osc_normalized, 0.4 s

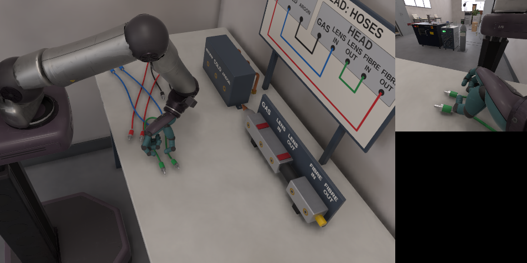R 386 -124 34, -8 -60 -80, -100 1 10, 14, tips 17 26 106, 17 67 108, 6 44 74, -10 41 66, -22 39 60. Base. Camera 190 -749 874, 31 60 -74, 93 -36 9

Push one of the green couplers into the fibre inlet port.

[-0.026, -0.103, -0.138, 0.170, 0.053, 0.024, 0.72, 0.000, 0.000, 0.000, 0.000, 0.000, 0.000, 0.000, 0.000, 0.000, 0.000, 0.000, 0.000, 0.000, 0.000, 0.000, 0.000, 0.000, 0.000]
